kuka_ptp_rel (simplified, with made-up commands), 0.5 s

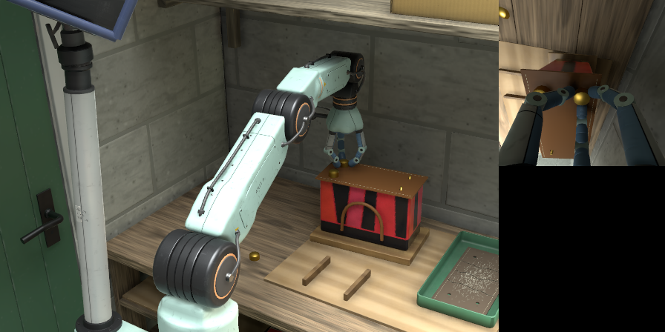R joints -6 54 37 0 83 28, 671 75 203, 0 1 -100, 93 -36 0, 25, tips 0 -21 147, 17 10 147, -17 10 147. Torso joints 308. Base. Camera -788 -693 990, 73 53 -44, 57 -82 -5

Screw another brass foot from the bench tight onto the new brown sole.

PTP_REL {A1 -0.08, A2 0.65, A3 -1.28, A4 -0.22, A5 0.96, A6 18.54}
GRIP(6.2)
SET_thumb({thumb_x 0.0, thumb_y 12.8, thumb_z -7.1})
SET_index({index_x -13.3, index_y -8.1, index_z -10.0})
SET_middle({middle_x 13.9, middle_y -7.8, middle_z -9.8})
